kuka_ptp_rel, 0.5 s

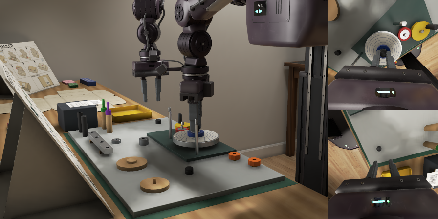R joints 108 60 -124 120 -69 -1 68, 394 -262 93, 0 0 -100, 98 -18 0, 32. L joints 96 20 -112 107 -69 -1 132, 397 43 73, 0 0 -100, -71 -71 0, 17. Torso joints 696. Base. Camera 861 903 342, -39 -89 -23, -91 41 -3

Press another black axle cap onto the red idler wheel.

R: PTP_REL {A1 0.01, A2 0.08, A3 -0.02, A4 0.04, A5 0.01, A6 -0.03, A7 -0.05}
L: PTP_REL {A1 0.00, A2 -0.05, A3 0.01, A4 0.01, A5 -0.02, A6 -0.01, A7 0.06}
L: GRIP(31.8)
